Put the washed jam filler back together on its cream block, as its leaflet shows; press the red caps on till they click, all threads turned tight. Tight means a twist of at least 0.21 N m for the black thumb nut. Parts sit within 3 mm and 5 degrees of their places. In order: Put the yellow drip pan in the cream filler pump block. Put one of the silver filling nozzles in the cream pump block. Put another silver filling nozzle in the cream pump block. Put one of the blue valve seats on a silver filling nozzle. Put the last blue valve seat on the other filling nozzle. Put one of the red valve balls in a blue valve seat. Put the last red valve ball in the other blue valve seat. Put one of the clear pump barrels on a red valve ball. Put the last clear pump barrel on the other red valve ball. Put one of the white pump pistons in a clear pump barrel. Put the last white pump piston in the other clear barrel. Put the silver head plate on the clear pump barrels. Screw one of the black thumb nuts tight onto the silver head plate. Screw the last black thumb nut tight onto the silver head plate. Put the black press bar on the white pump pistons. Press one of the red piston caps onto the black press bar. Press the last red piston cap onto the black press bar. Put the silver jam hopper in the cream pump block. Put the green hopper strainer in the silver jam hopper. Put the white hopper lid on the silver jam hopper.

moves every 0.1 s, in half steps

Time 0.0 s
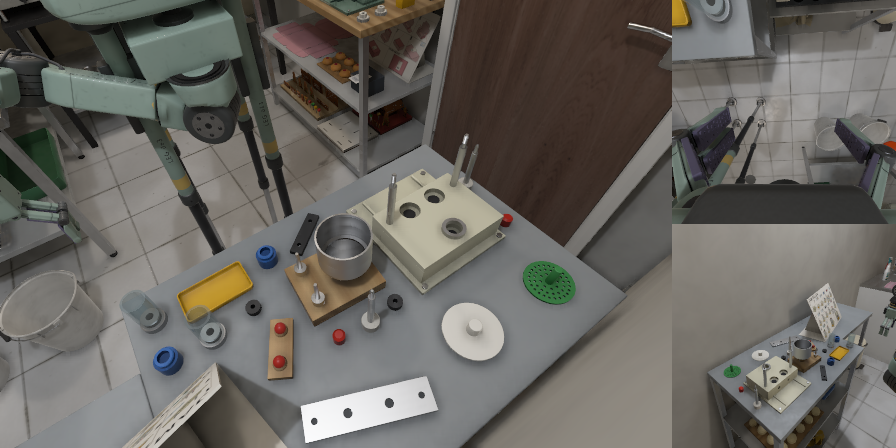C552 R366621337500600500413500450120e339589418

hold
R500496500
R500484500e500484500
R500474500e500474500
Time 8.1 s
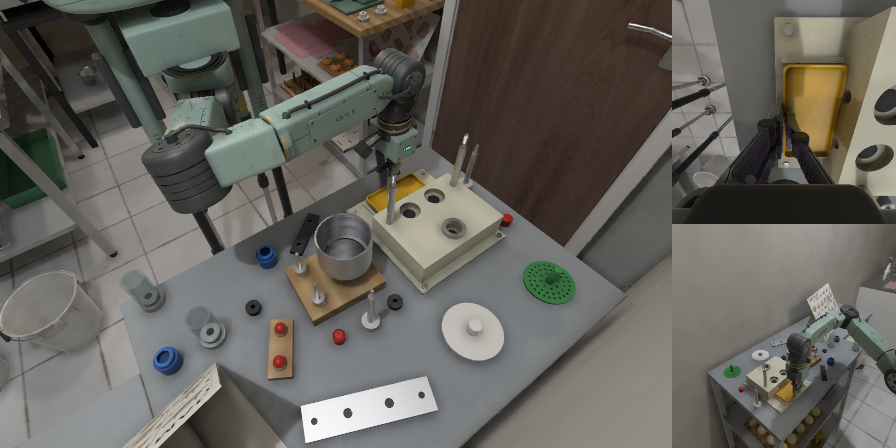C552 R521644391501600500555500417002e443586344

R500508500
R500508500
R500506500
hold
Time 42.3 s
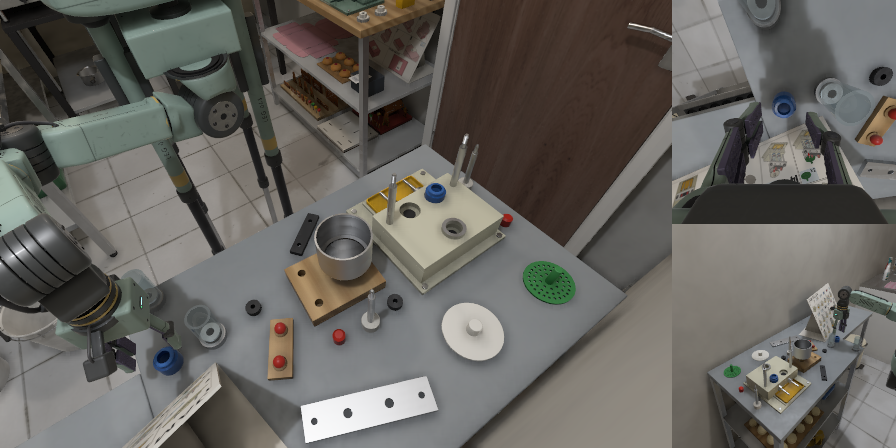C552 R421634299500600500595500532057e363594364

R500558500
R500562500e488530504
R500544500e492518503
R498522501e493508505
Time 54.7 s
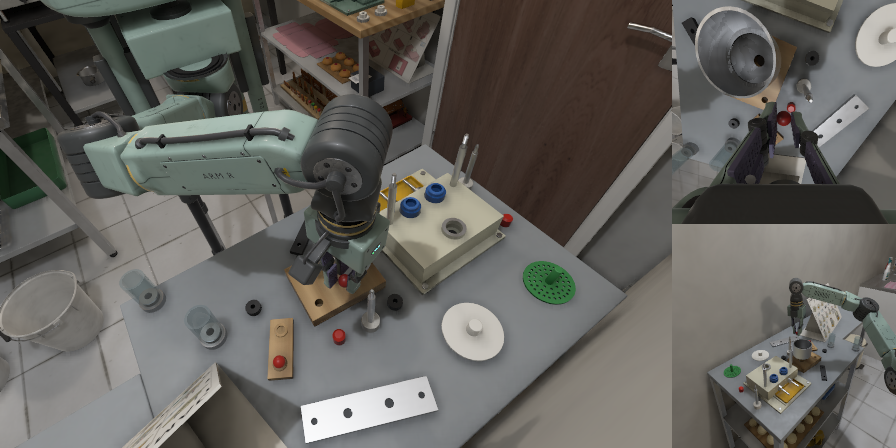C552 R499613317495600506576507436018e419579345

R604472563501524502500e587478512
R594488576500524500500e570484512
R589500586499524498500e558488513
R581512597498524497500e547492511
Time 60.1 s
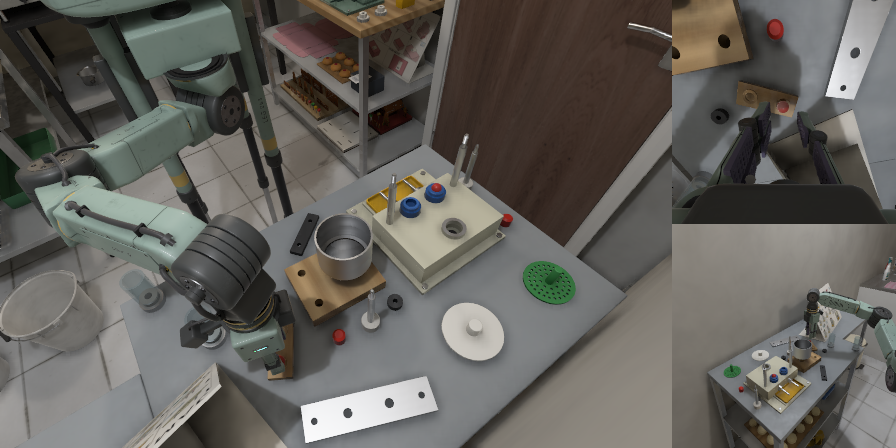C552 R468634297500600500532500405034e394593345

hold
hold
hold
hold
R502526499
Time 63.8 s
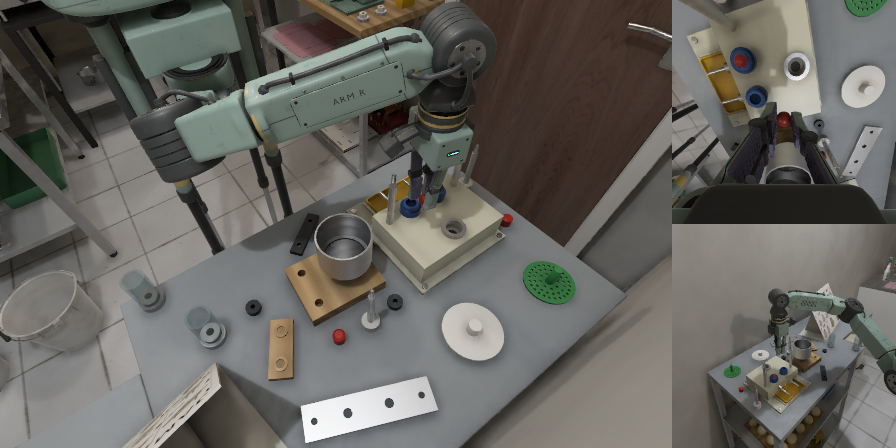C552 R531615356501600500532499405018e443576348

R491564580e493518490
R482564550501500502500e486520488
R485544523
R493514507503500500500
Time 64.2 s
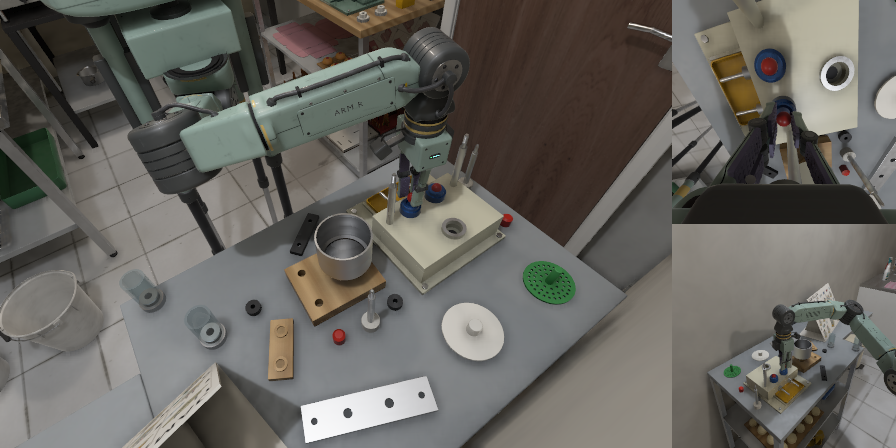C552 R528625366500600500532500405018e441579346

R498500501
hold
hold
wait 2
R500512500
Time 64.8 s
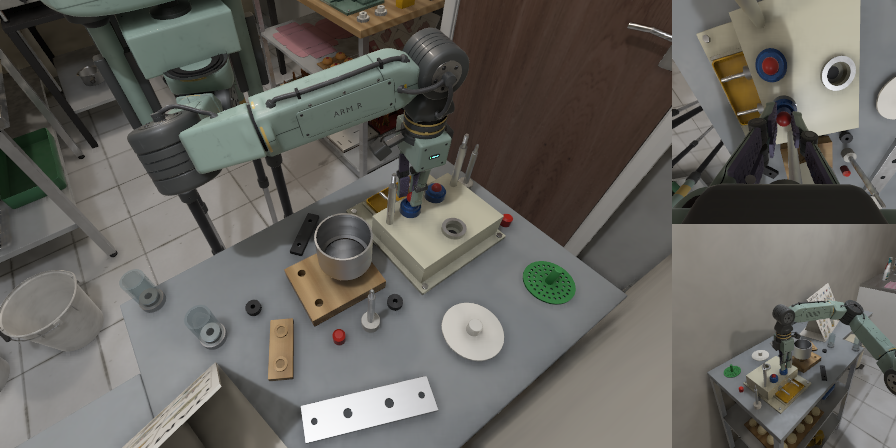C552 R528625366500600500532500405018e441580346

R502520499
R500518497
hold
hold
R500500500
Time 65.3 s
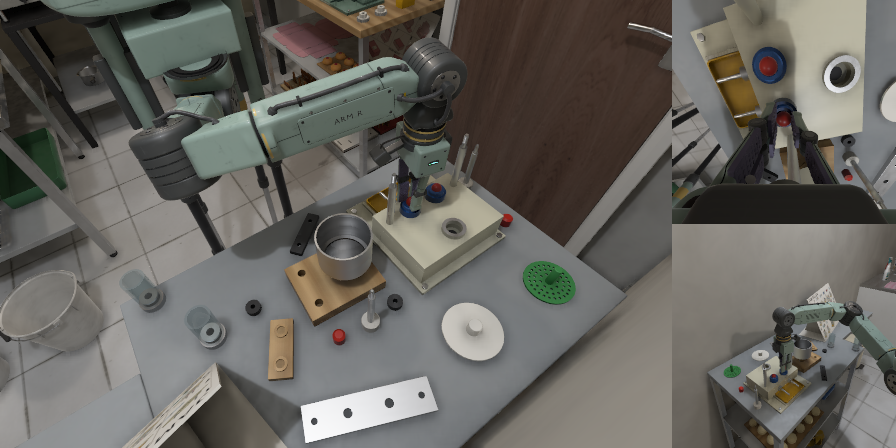C552 R528628365500600500532500405018e441581346

R500500500500500500512
hold
hold
hold
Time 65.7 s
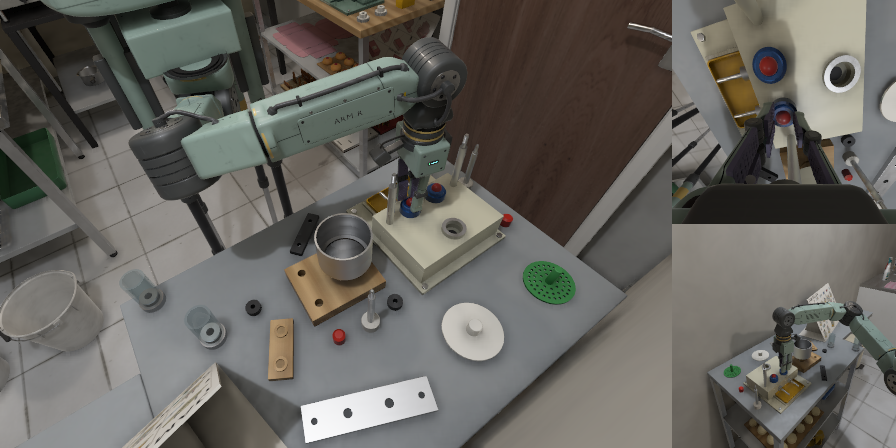C552 R528628365500600500532500405028e441581346

hold
hold
hold
hold
R500476500
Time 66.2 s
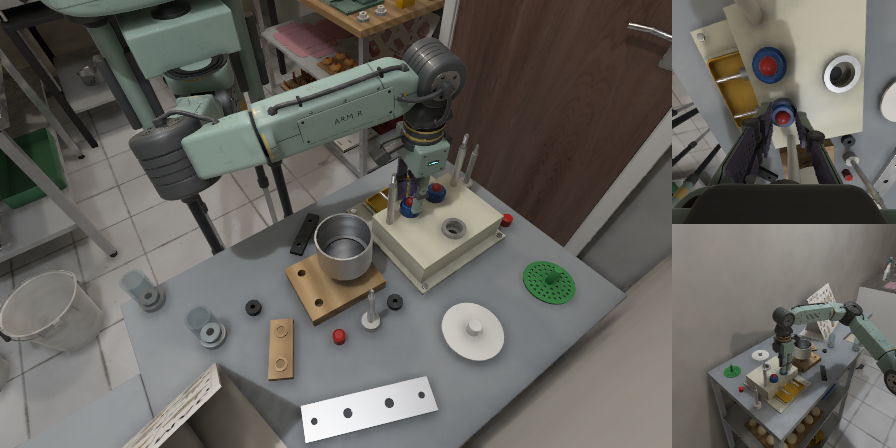C552 R528628365500600500532500405030e441581346

R500448500e504474512
R498416501e504458519
R493396500500500500527e503452525
R477386495e489454523
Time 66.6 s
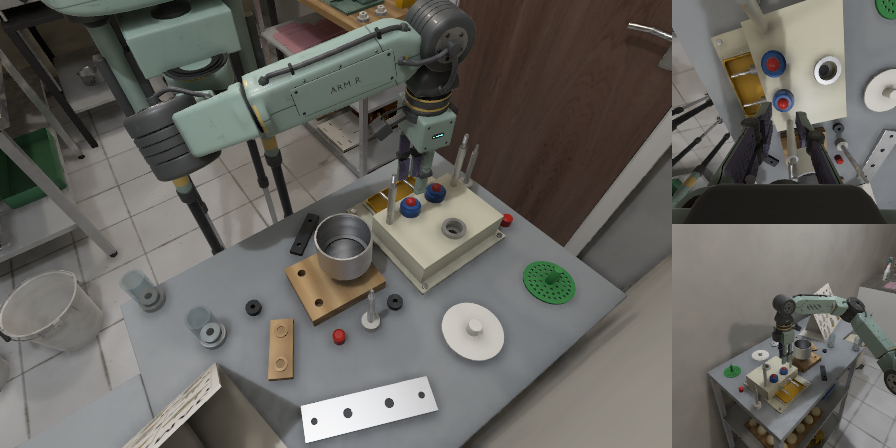C552 R528612365500600500532500405032e441574349

R455396488e473460517
R424428476e438476503
R399466469e408494492
R383494463e390510488
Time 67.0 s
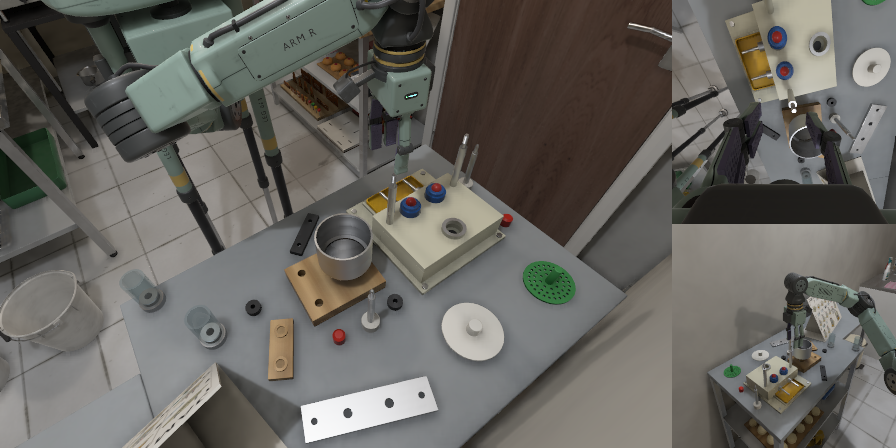C552 R513596361501600500532500405057e429568350

R379510461e386524488
R380520463e388534491
R380524463e387540497
R383528463e391540506
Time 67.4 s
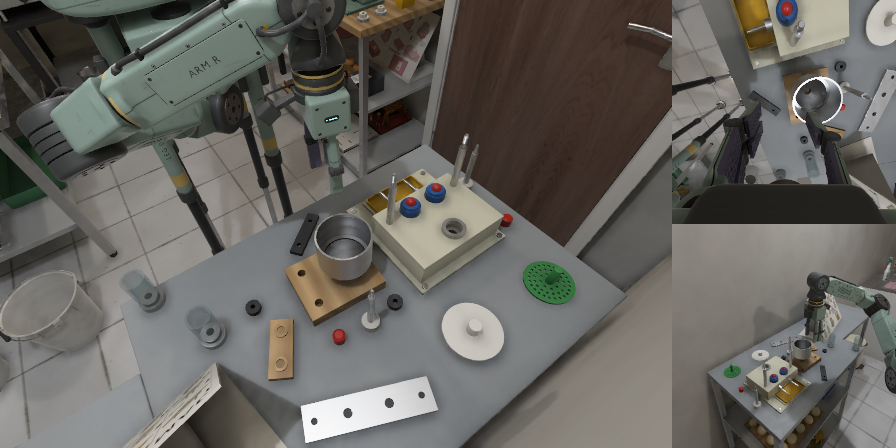C552 R491598355501600500532500405057e405575349

R380530463e382522528
R381532464e383518539
R381532464e386508554
R386532464e392508562
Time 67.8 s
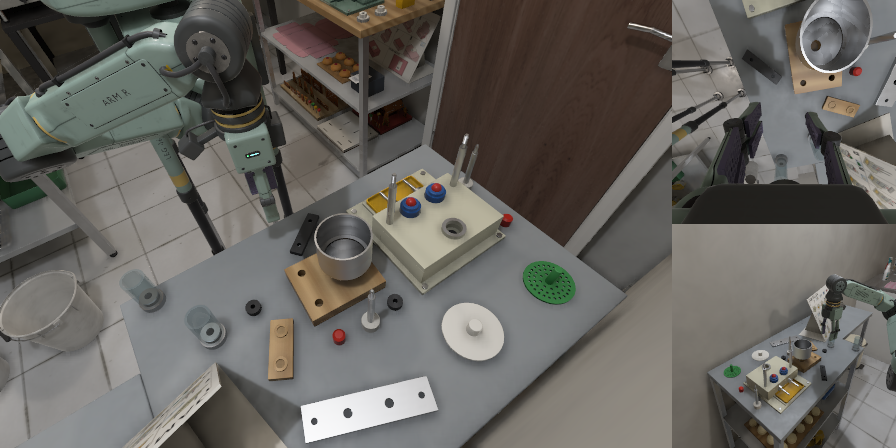C552 R463605346501600500532500405057e380579357

R386532464e402506570
R384534462e411512571
R386534464e419514573
R387534465e429512573
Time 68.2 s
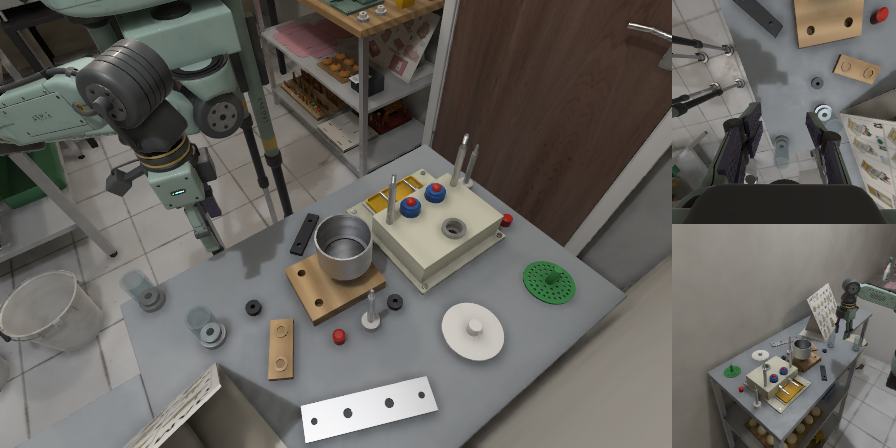C552 R439613338501600500532500405057e360582372

R390534466e439508573
R390536466e448518564
R387538465e456508569
R401536468e466506559
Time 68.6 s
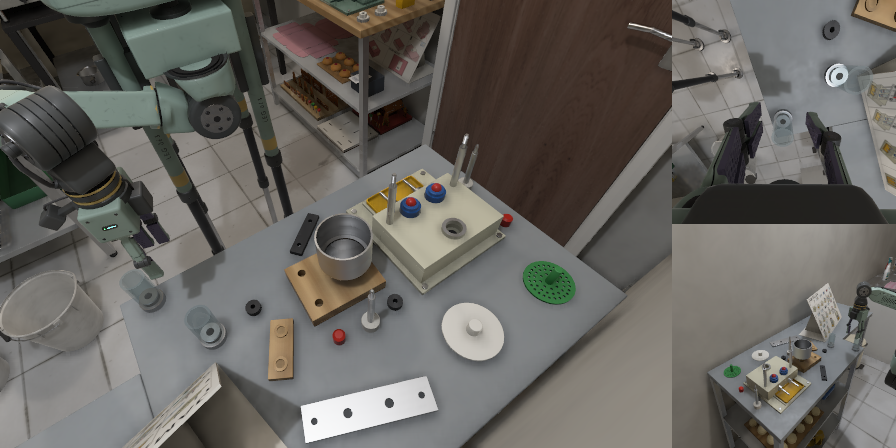C552 R415620331501600501532500405057e349585386

R418530475e475512540
R455518485
hold
hold
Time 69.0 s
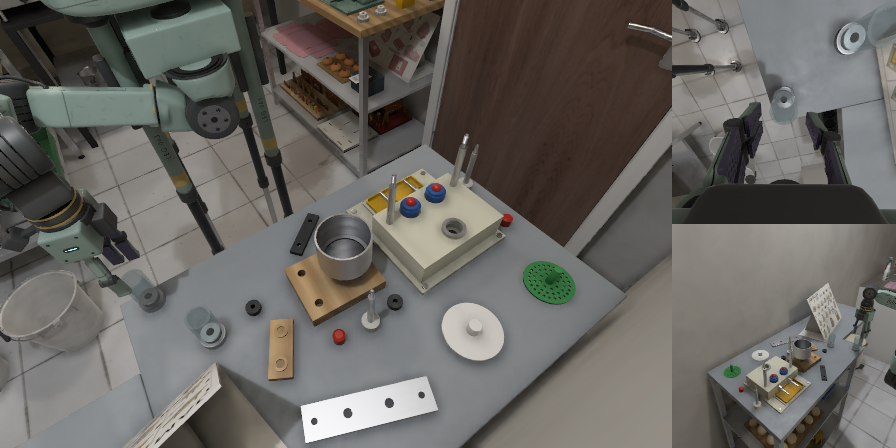C552 R404625328501600501532500405057e345587392

hold
hold
hold
hold
R500528500
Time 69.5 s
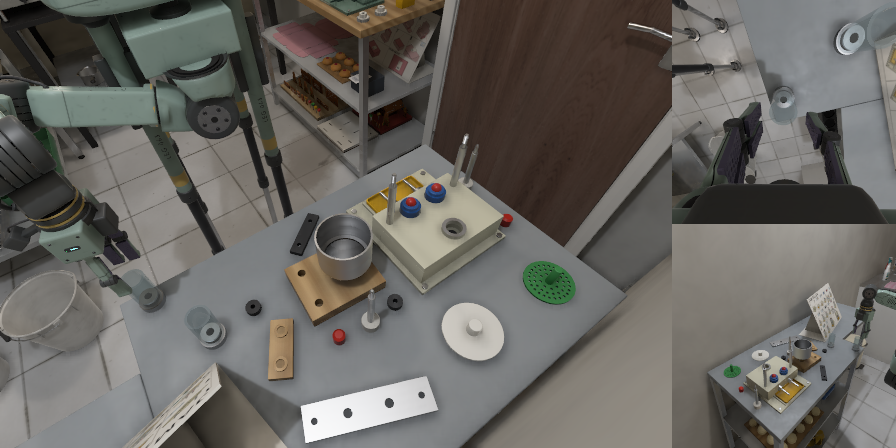C552 R404624328500600500532500405057e345587392

R500552500
R500556500e491524504
R500538500
R501520502
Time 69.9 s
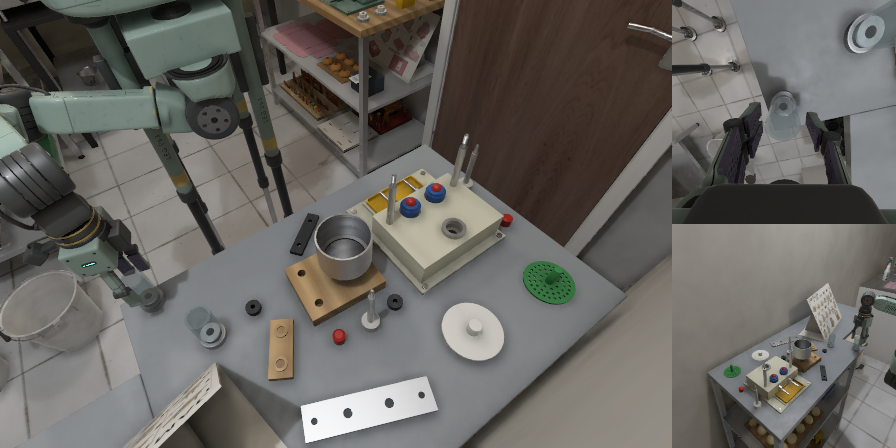C552 R404634328500600500532500405057e344592392

hold
hold
R500498500498500501460
R500500500498500501460
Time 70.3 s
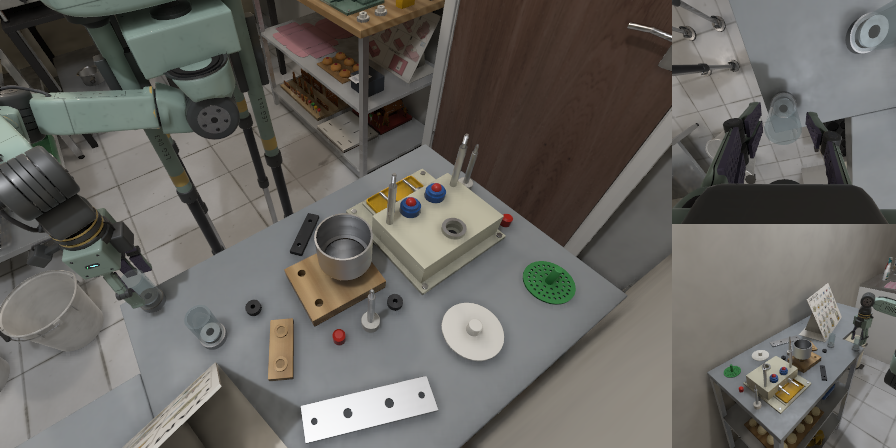C552 R405635328500600500532500405056e344592392

R500500500500500500460
R500500500502500499460
R500500500500500500460
R500500500500500500490
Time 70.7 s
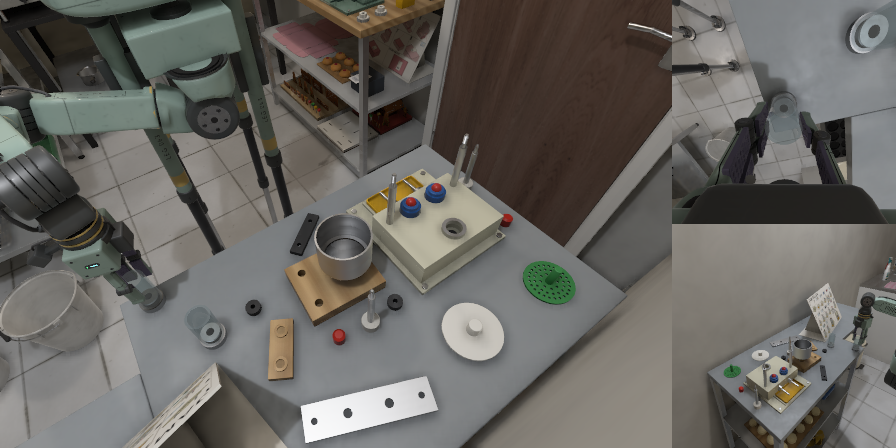C552 R405635328500600500532500405040e344592392

R500500500500500500490
R500500500500500500490
hold
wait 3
R515486514
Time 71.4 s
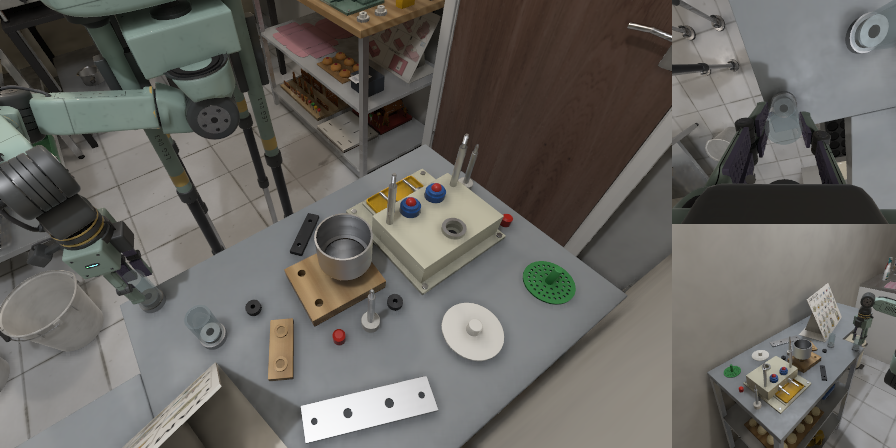C552 R405635328500600500532500405039e344592392

R537472530502500499500
R566468551503500500500e515468490
R588474568e522462482
R602476574504500499500e530456473
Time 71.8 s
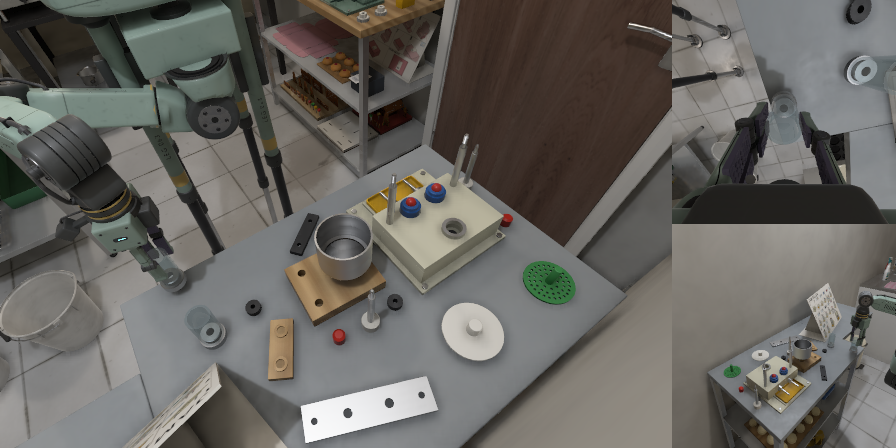C552 R417630338499600501532501405039e346587390

R607476574e537456466
R609478570504500499500e546456455
R612478567504500499500e554478432
R613476562e566482423
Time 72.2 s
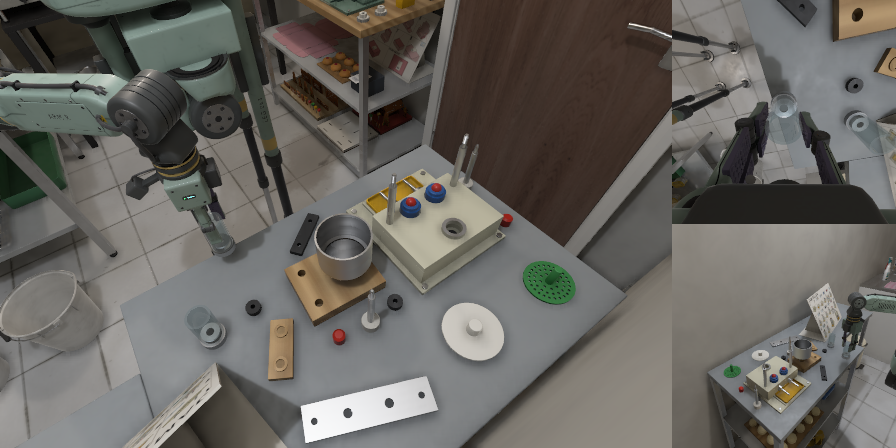C552 R440625353499600503532503405039e356578380

R612476557503500498500e577492415
R617474554e595490410
R620474547e610496409
R622474540e625500413
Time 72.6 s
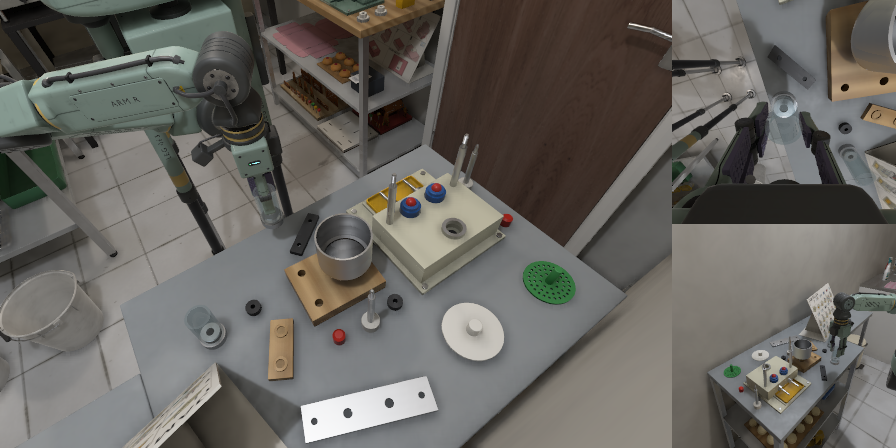C552 R464620364499600504532504405039e375575362

R626472538e632492430
R623472530e634492446
R626470528e637490461
R627472522498500497500e644500468
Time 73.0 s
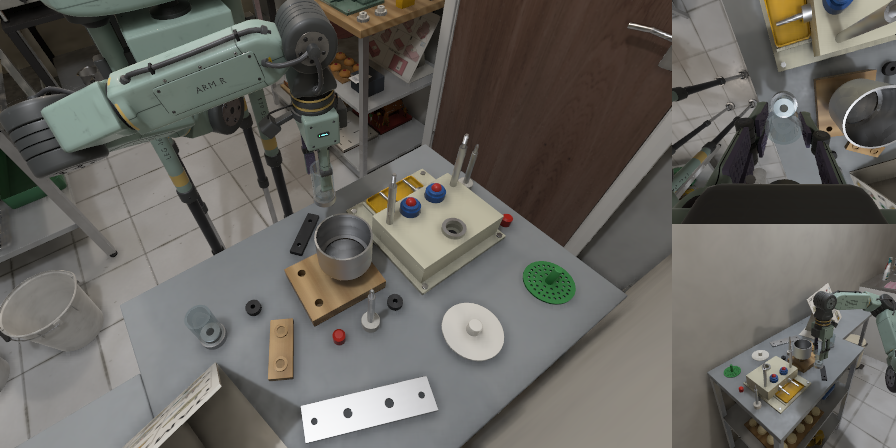C552 R490614371499600505532505405039e404574350

R626474518496500498500
R628476514
R629476511496500498500e635502507
R629480509
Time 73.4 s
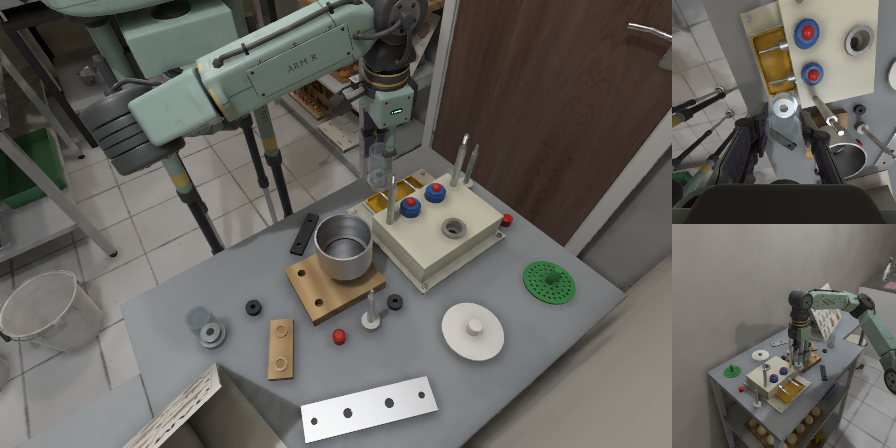C552 R516608374499600503532503405039e433572348

R628488504496500498500
R610504500496500498500
R585518498496500498500
R546518496496500498500
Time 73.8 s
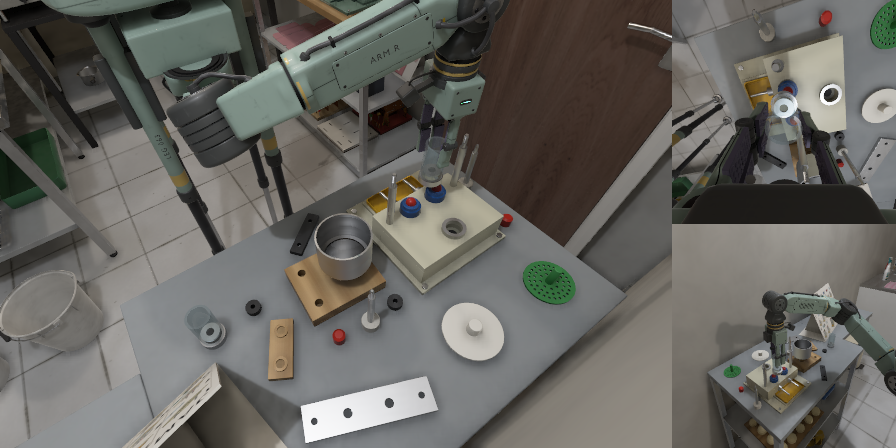C552 R539609375499600501532501405039e456574354

R517508496
hold
hold
hold
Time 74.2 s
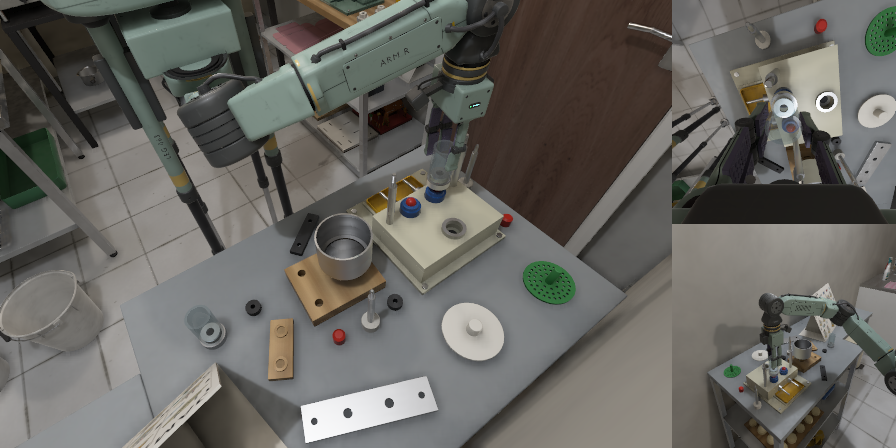C552 R541610374500600500532500405039e458575354

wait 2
R500500500
R500502500
R500506500502500499500
R500508500
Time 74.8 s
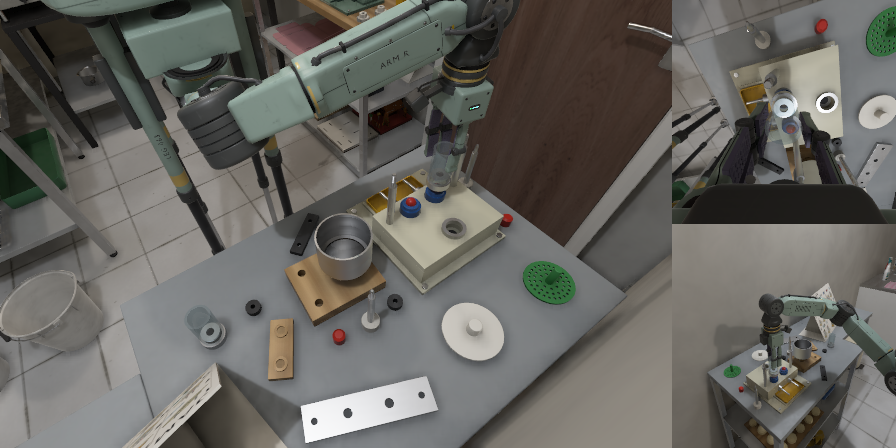C552 R541610374500600500532500405039e457575354

R500508500e494498499
R500508500
R500508500
R499510498
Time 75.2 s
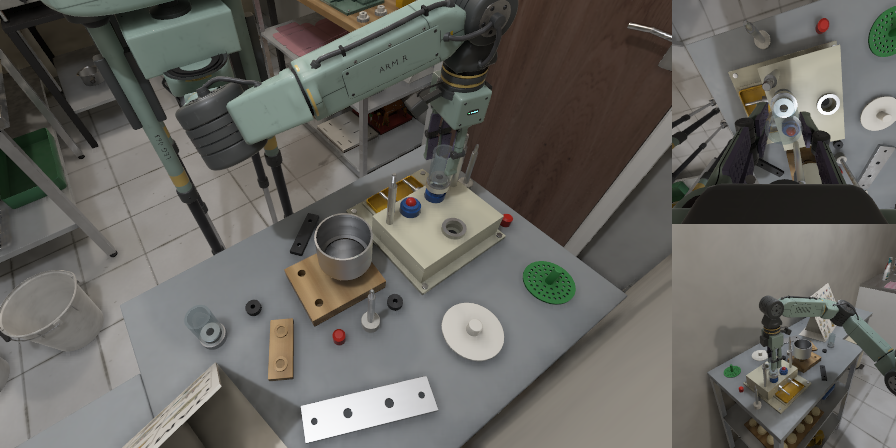C552 R542613374500600501532500405039e457575353

R499510498
R500508500
R500508500
R500508500
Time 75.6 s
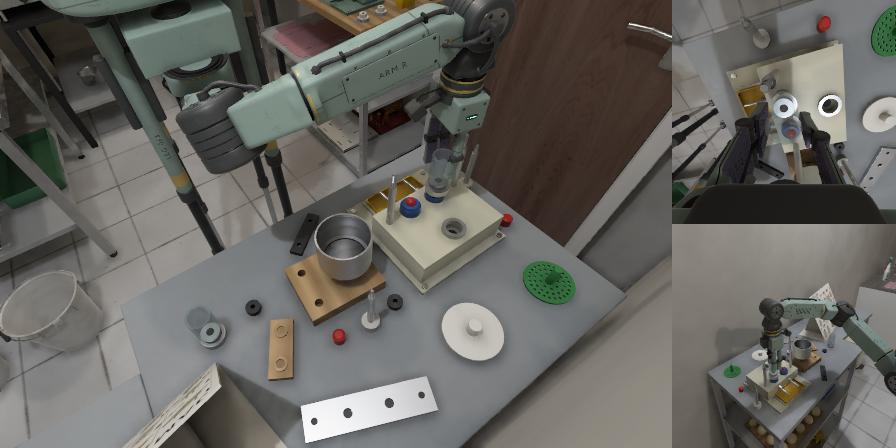C552 R541615374500600501532500405039e457577353

R500510500
R500510500
R500506500
R500502500
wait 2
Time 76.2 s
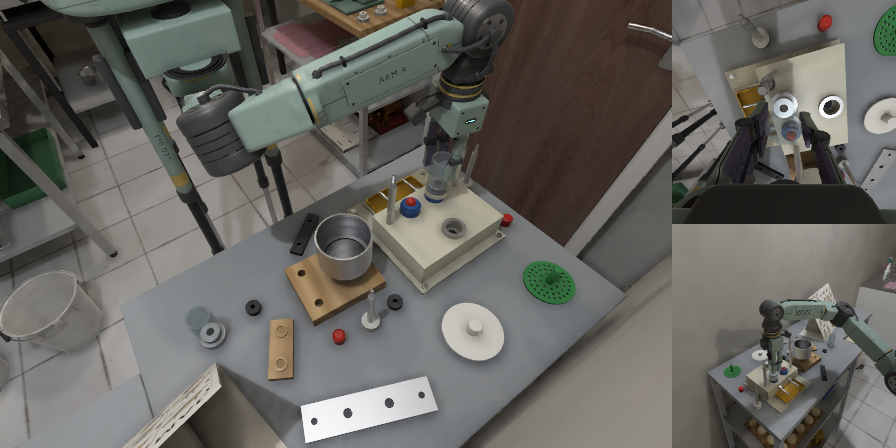C552 R542616374500600500532500405039e457577352

R500502500500500500513
R500500500
hold
hold
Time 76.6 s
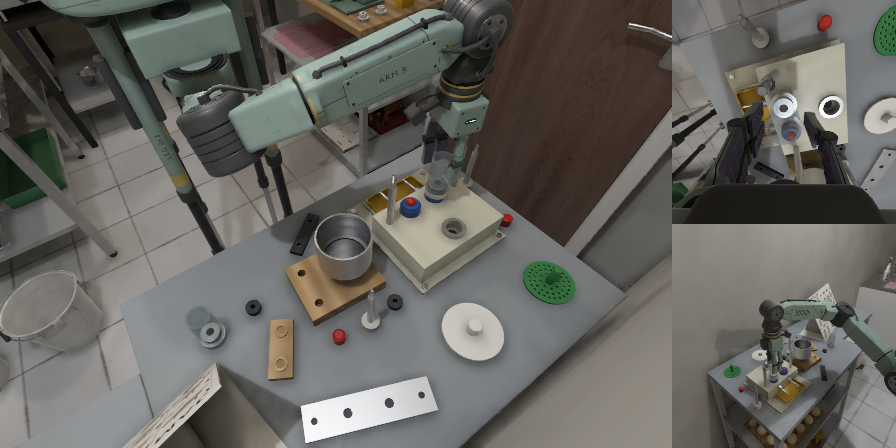C552 R542616374500600500532500405052e457577352

hold
hold
R500476500
R497454500
